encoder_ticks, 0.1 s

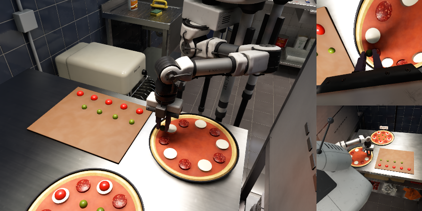R joints -89 104 83 113 75 90 126, 622 229 60, 1 0 -100, -49 87 0, 19. Torso joints 600. Base. Camera 1020 640 614, -52 -58 -63, -76 64 4
1032,3227,2994,3335,2902,3078,3480,19,600,0,0,2048

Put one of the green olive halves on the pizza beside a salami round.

961,3222,2996,3316,2909,3084,3569,17,600,0,0,2048
